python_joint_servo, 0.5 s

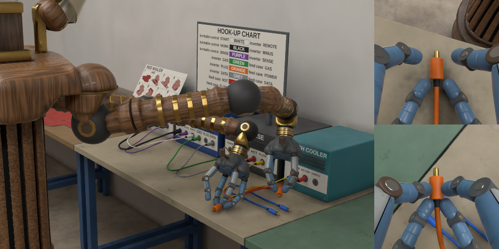R joints 44 103 -112 80 -78 101 126, 681 -451 103, -38 -32 -86, 2 93 -36, 18, tips 0 -23 179, 23 -1 179, 4 15 175, -14 -3 175. L joints -10 79 -88 55 -62 91 -143, 549 -288 32, -61 -19 -77, -74 51 45, 50, tips 0 42 179, 42 0 179, 0 -27 178, -28 0 179. Torso joints 205. Base. Camera -654 -1709 821, 58 77 -26, 80 -60 1
right.servo_j([0.776, 1.800, -1.947, 1.393, -1.357, 1.769, 2.195])
right.gripper.move(0.018)
right.move_thumb(0.000, -0.023, 0.179)
right.move_index(0.023, -0.001, 0.179)
right.move_middle(0.004, 0.015, 0.175)
right.move_ring(-0.014, -0.003, 0.175)
left.servo_j([-0.173, 1.370, -1.529, 0.962, -1.081, 1.585, -2.502])
left.gripper.move(0.050)
left.move_thumb(0.000, 0.042, 0.179)
left.move_index(0.042, 0.000, 0.179)
left.move_middle(0.000, -0.027, 0.178)
left.move_ring(-0.028, 0.000, 0.179)
torso.move(0.205)
base.move(0.000, 0.000, 0.000)

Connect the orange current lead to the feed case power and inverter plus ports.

right.servo_j([0.776, 1.800, -1.947, 1.392, -1.357, 1.768, 2.194])
right.gripper.move(0.003)
right.move_thumb(0.000, -0.021, 0.178)
right.move_index(0.020, -0.003, 0.177)
right.move_middle(-0.001, 0.005, 0.169)
right.move_ring(-0.003, 0.001, 0.169)
left.servo_j([-0.180, 1.363, -1.531, 0.946, -1.085, 1.584, -2.513])
left.gripper.move(0.049)
left.move_thumb(0.000, 0.036, 0.179)
left.move_index(0.038, 0.000, 0.179)
left.move_middle(-0.002, -0.024, 0.179)
left.move_ring(-0.024, -0.002, 0.179)
